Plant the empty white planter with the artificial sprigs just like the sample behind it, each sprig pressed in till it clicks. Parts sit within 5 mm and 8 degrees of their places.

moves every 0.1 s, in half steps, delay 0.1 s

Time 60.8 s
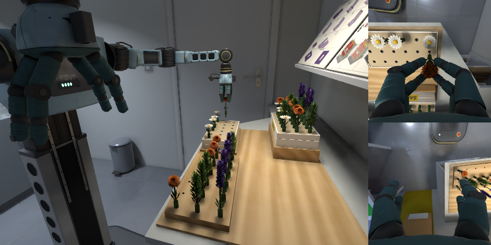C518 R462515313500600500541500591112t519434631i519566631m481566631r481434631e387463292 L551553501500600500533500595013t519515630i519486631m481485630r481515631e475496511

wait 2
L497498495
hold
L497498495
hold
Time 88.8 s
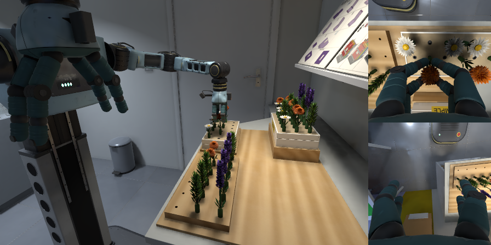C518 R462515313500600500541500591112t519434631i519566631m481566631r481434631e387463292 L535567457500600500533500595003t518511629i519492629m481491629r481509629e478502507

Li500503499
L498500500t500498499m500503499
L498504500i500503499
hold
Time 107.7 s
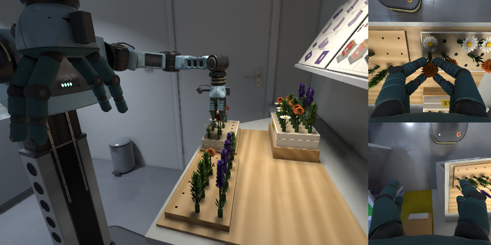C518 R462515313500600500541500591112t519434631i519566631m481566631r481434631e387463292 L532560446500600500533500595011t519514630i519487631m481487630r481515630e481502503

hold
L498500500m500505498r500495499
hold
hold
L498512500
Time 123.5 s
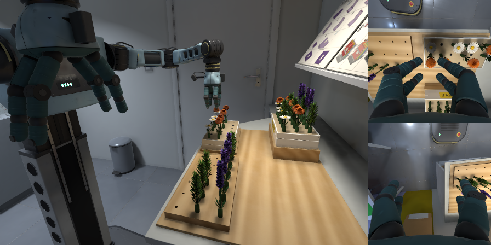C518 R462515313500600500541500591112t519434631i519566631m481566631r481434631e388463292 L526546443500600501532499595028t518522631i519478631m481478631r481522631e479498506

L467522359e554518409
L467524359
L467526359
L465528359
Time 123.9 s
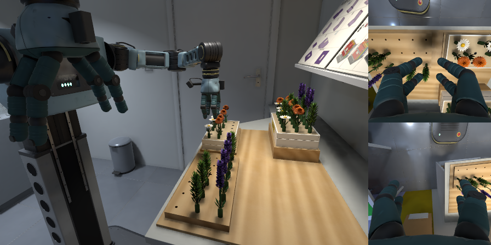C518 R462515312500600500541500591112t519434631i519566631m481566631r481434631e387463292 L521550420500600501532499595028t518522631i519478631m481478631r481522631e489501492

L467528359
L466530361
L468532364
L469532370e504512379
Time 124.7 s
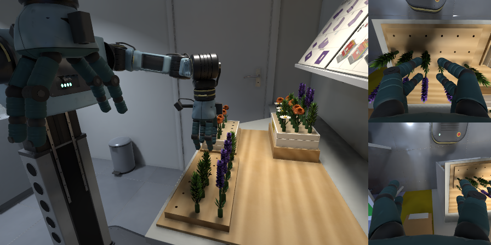C518 R461515312500600500541500591112t519434631i519566631m481566631r481434631e387463292 L511560378500600501533499595028t518522631i519478631m481478631r481522631e494507454

hold
L500500502
hold
hold
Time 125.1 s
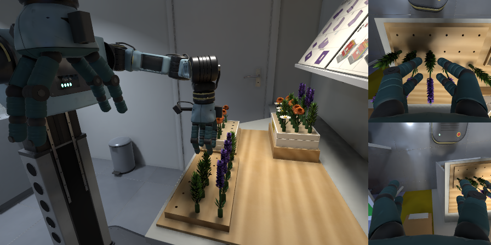C518 R461515312500600500541500591112t519434631i519566631m481566631r481434631e387463292 L511561376500600500533500595028t518522631i519478631m481478631r481522631e494507451

hold
hold
L499500504
L499500506
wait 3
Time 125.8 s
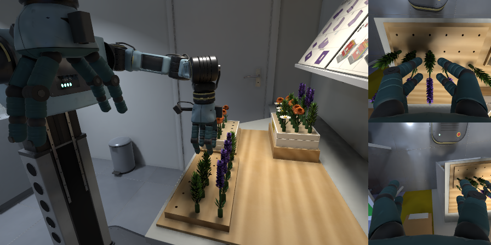C518 R461515312500600500541500591112t519434631i519566631m481566631r481434631e387463292 L511561377500600500533500595028t518522631i519478631m481478631r481522631e494507451

L500526502
L500552502i500501500r500498500
L500558502t500496499i500507498m500506499r500493498
L500544502t501500500i500501500m500500501r500499500
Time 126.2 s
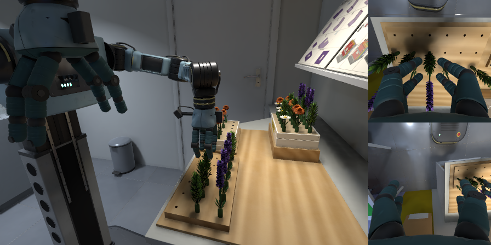C518 R461515312500600500541500591112t519434631i519566631m481566631r481434631e387463292 L511566377500600500533500595027t518522631i519479631m481479631r481521631e493509451

L500526502t500497500i500505499m500505499r500495499
Lt500500501i500498501m500498501r500502501
Lm500499500r500502500
Lt500495500m500504500r500501500
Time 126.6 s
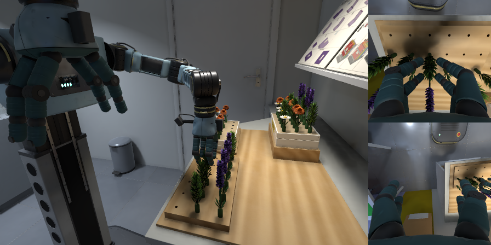C518 R461515312500600500541500591112t519434631i519566631m481566631r481434631e387463292 L511571376500600500533500595023t518520631i519481631m481481631r481519631e493511451

hold
Lt500494500
Lt500498499i500506499m500504499r500496499
Lt500495497i500511496m500509496r500490497
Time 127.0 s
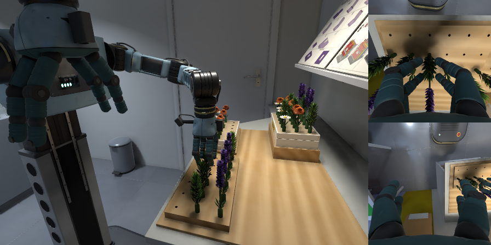C518 R461515312500600500541500591112t519434631i519566631m481566631r481434631e387463292 L511571376500600500533500595021t519517632i519480631m481482631r481520631e493512451

Lt500494496i500513495m500512495r500488496
Lt500493497i500510496m500511496r500490497
Li500509497
L497498504
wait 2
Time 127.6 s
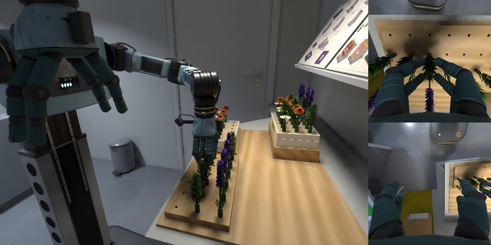C518 R461515312500600500541500591112t519434631i519566631m481566631r481434631e387463292 L511571377500600500533500595016t519516630i519483630m481484630r481517630e493512451

hold
L500466502
L501434506
L510410530
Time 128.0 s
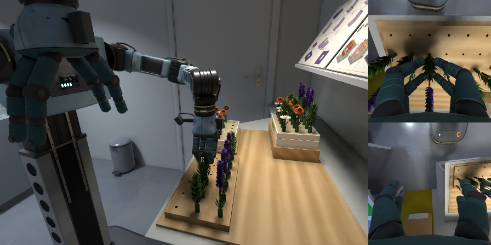C518 R461515312500600500541500591112t519434631i519566631m481566631r481434631e387463292 L511568377500600500533500595015t519515630i519484630m481485630r481516630e493511451

L521406560e515456549
L535412588
L544420608
L551432621
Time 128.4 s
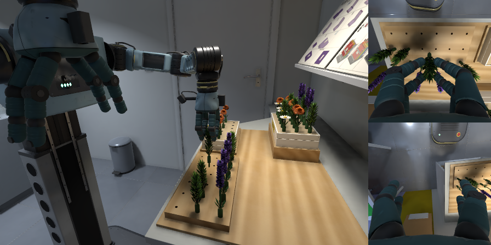C518 R461515312500600500541500591112t519434631i519566631m481566631r481434631e387463292 L515553386501600500532500595014t519515630i519484630m481485630r481516630e495505458

L554442627
L555450632
L555456634
L555462634
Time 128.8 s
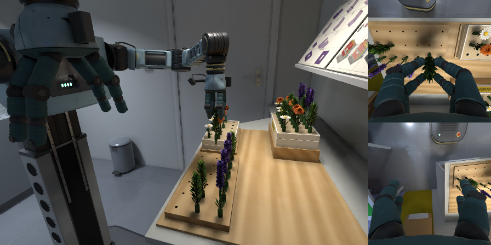C518 R461515312500600500541500591112t519434631i519566631m481566631r481434631e387463292 L524544406500600499533501595014t519515630i519484630m481485630r481516630e494501474

L554466636e476480577
L554472636e473480573
L556474636t500496499i500507498e472478567
L556480636
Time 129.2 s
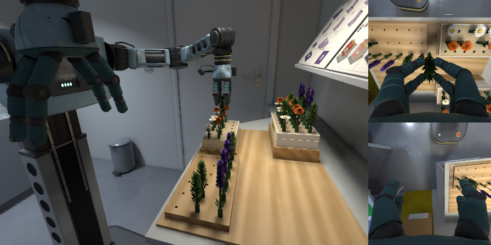C518 R461515312500600500541500591112t519434631i519566631m481566631r481434631e387463292 L534539428500600499533501595014t519515630i519484630m481485630r481516630e490498489

L556486636
L556496636
L555504634
L553516631
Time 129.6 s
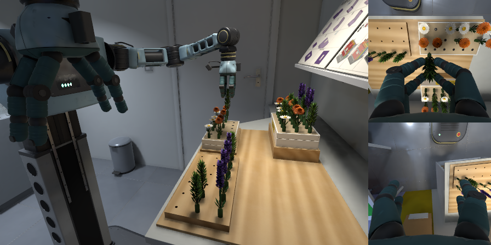C518 R461515313500600500541500591112t519434631i519566631m481566631r481434631e387463292 L543537451500600499533501595014t519515630i519484630m481485630r481516630e485496498

L550526625
L543540606
L534550584
L521556552
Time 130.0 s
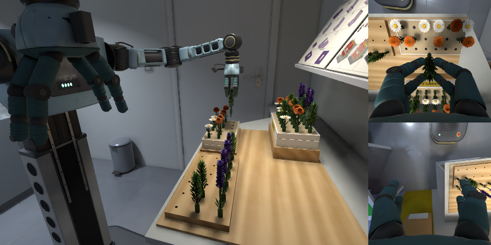C518 R462515313500600500541500591112t519434631i519566631m481566631r481434631e387463292 L552541471500600499533501595014t519515630i519484630m481485630r481516630e483496502

L508558526
L501542506
hold
hold
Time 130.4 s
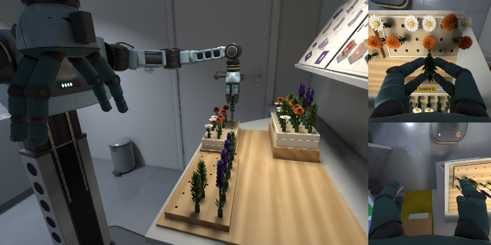C518 R462515313500600500541500591112t519434631i519566631m481566631r481434631e387463292 L554550475500600500533500595014t519515630i519484630m481485630r481516630e482498503

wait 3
Li501506498m501508497r501492497
L496498497
hold
hold
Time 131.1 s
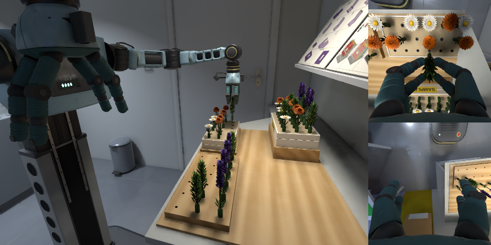C518 R462515313500600500541500591112t519434631i519566631m481566631r481434631e387463292 L554551475500600500533500595014t519515630i519484630m481485630r481516630e482499503

L496498497
hold
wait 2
L496518501
L498534502
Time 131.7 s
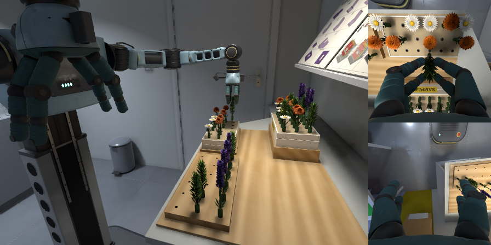C518 R462515313500600500541500591112t519434631i519566631m481566631r481434631e387463292 L554551475500600500533500595014t519515630i519484630m481485630r481516630e482499503

L498540502
L498532500
L496524501
L496518499i501506498m501508497r501492497
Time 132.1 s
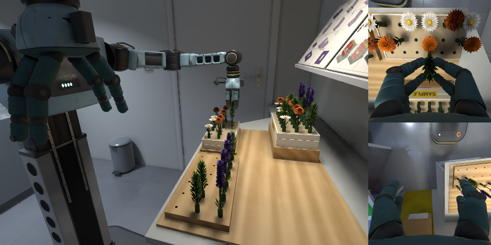C518 R462515313500600500541500591112t519434631i519566631m481566631r481434631e387463292 L554557475500600500533500595014t519515630i519484630m481485630r481516630e482500503

hold
L498506500
Lt499497499i501506498m501508497r501492497
Li501506498m501508497r501492497
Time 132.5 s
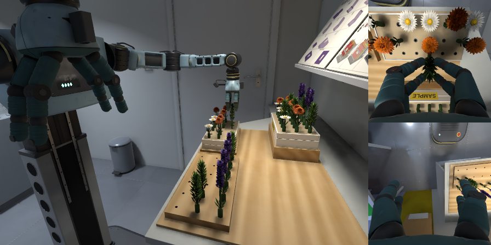C518 R462515313500600500541500591112t519434631i519566631m481566631r481434631e387463292 L554559475500600500533500595014t519515630i519484630m481485630r481515630e482501503

Li501506498m501508497r501492497
Li501506498m501508497r501492497
L496504499t500496499i501506498m501508497r501492497
L496518499i501506498m501508497r501492497
L498526500i501506498m501508497r501492497e501502496
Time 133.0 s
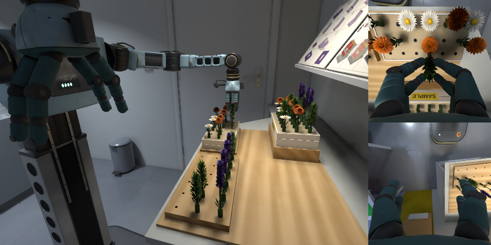C518 R462515313500600500541500591112t519434631i519566631m481566631r481434631e387463292 L554559475500600500533500595015t518515630i519484630m481485630r481515630e482501503

L498526500i501506498m501508497r501492497
L498516500i501506498m501508497r501492497
Li501507498m501509497r501491497
L498510502i501507498m501509497r501491497
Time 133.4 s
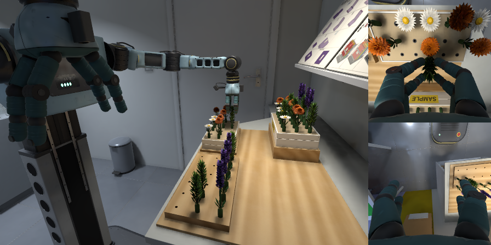C518 R461515312500600500541500591112t519434631i519566631m481566631r481434631e387463292 L553562475500600500533500595016t519516630i519484630m481485630r481516630e482501502

Li501507498m501509497r501491497
Lt499496499i501507498m501509497r501491497
Li501507498m501509497r501491497
Li501507498m501509497r501491497
L498500502i501507498m501509497r501491497
L498492502i501507498m501509497r501491497
Li501507498m501509497r501491497
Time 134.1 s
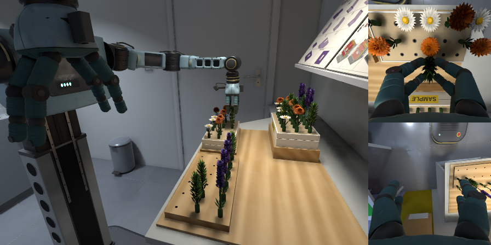C518 R461515312500600500541500591112t519434631i519566631m481566631r481434631e388463292 L554562475500600500533500595017t519516630i519483630m481484630r481516630e482501502

Li501508497m501510496r501491496
Li501508497m501510496r501491496
Li501508497m501510496r501491496
Li501508497m501510496r501491496
Li501508498m501510496r501491497
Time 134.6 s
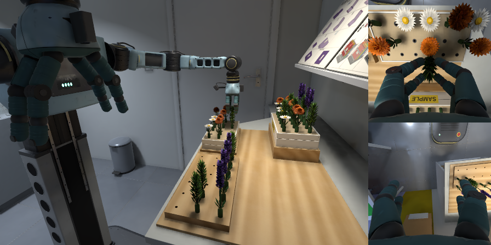C518 R462515313500600500541500591112t519434631i519566631m481566631r481434631e387463292 L554562475500600500533500595018t519517631i519483631m481483631r481517630e482501502

Lt500498499i501504498m501505498r501495498
L496496499t500501500i500501500m500501500r500501500
L496498499t500502500i500498500m500498500r500502500
L496500499t500503500i500497500m500497500r500503500
L498482500
L498452500
L495424495
L490410486t500501500r500499500
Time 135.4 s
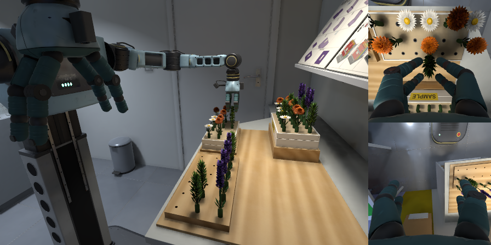C518 R462515313500600500541500591112t519434631i519566631m481566631r481434631e387463292 L554558475500600500533500595024t519520631i519480631m481480631r481520630e482501503

L483414467t500502500i500499500m500498500r500501500
L474428444r500502501
L462448415
L453466394i500499500
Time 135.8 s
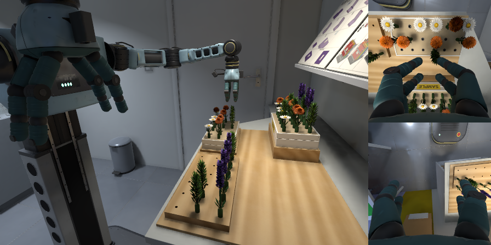C518 R462515313500600500541500591112t519434631i519566631m481566631r481434631e387463292 L551545469501600500533500595026t519521631i519479631m481479631r481520630e482498503

L446482379e520496473
L443494370t499500500
L439502365
L439512365
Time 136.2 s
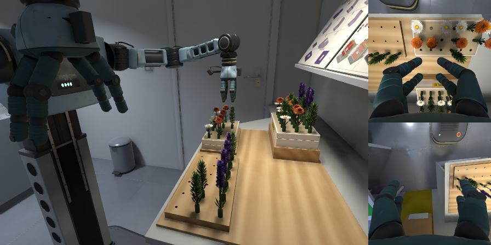C518 R462515313500600500541500591112t519434631i519566631m481566631r481434631e387463292 L543542449501600500533499595027t519522631i519478631m481478631r481521631e484497499

L439518365
L439522365
L439524365
L439526367e528514421
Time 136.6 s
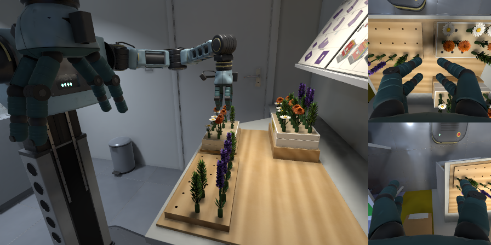C518 R462515313500600500541500591112t519434631i519566631m481566631r481434631e387463292 L534545427500600501532499595027t518522631i519478631m481478631r481521631e489499491

L441528368e525514415
L441530370e522514408
L441532370e517518401
L441532368e512514395
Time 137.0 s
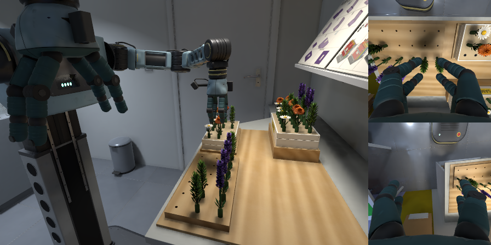C518 R461515312500600500541500591112t519434631i519566631m481566631r481434631e387463292 L524550405500600501533499595027t518522631i519478631m481478631r481521631e494502477

L443532368
L443532370
L444534374
L445532380
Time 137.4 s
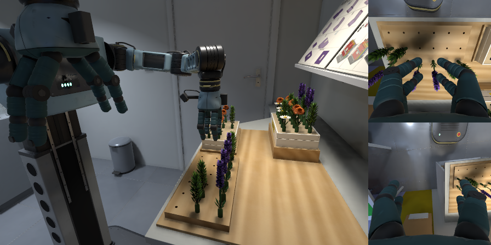C518 R461515312500600500541500591112t519434631i519566631m481566631r481434631e387463292 L515555383500600501533499595027t518522631i519478631m481478631r481521631e495504459

L451528394
L459524413
L473518439
L484510469
